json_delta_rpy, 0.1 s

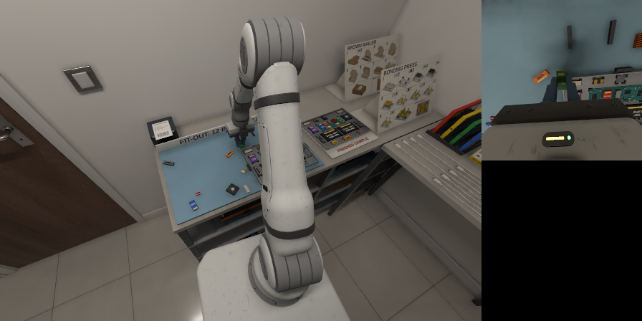R 575 -48 60, 0 1 -100, 11 -99 -1, 17. Base. Head -17 52. Camera -4 128 697, 59 -18 -78, -29 -96 0

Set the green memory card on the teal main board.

{"arm": {"position": {"x": -6.0, "y": -24.3, "z": 0.6}, "rotation": {"roll": -0.1, "pitch": 0.1, "yaw": 0.5}, "grip": 0.10}}
